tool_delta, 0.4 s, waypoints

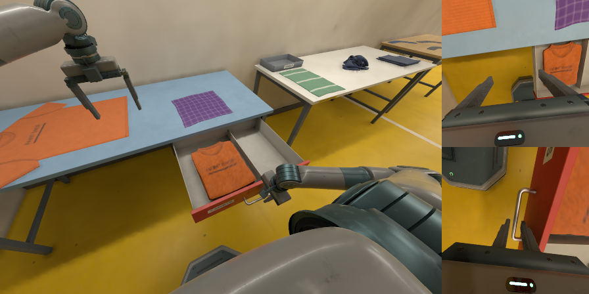R 210 693 296, -7 99 14, -41 -16 90, 30. L -376 313 461, 0 100 0, 91 0 42, 128. Base. Head -25 48. Camera 1410, 0 75 67, 100 0 0

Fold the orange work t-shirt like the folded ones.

R441543365517503458500 L500500500500500500500 B500500500
